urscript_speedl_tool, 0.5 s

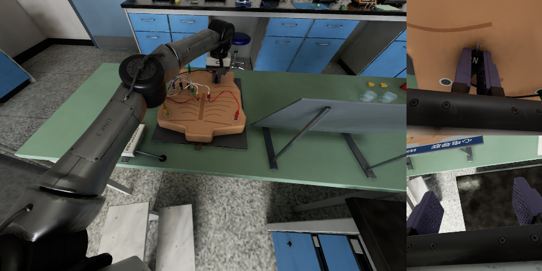R 565 29 65, 2 91 42, 100 0 -6, 94. L 60 363 560, 0 100 0, -99 -1 11, 11. Camera 428, 0 83 56, 100 0 0

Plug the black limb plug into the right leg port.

speedl(in_tool([0.000, 0.000, 0.000, 0.00, 0.00, 0.00]), a=5) # right
rq_move(0) # right
speedl(in_tool([0.017, 0.024, -0.110, 0.00, 0.00, -0.07]), a=5) # left
rq_move(255) # left
